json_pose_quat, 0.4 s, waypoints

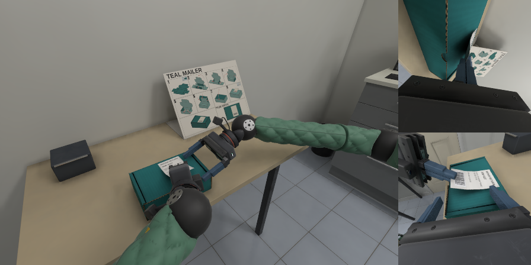R 797 86 82, 1 93 -37, 100 0 2, 110. L 772 146 100, 85 -34 -40, 42 0 91, 0. Base. Camera 385 313 504, 73 -43 -54, -52 -85 -2
{"right": {"position": [0.797, 0.086, 0.082], "rotation": [0.393, -0.581, -0.588, -0.404], "gripper": 0.110}, "left": {"position": [0.772, 0.146, 0.100], "rotation": [0.478, 0.652, 0.522, 0.271], "gripper": 0.000}, "base": [0.000, 0.000, 0.000]}

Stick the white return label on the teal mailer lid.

{"right": {"position": [0.798, 0.086, 0.079], "rotation": [0.395, -0.586, -0.586, -0.397]}, "left": {"position": [0.769, 0.146, 0.090], "gripper": 0.013}}
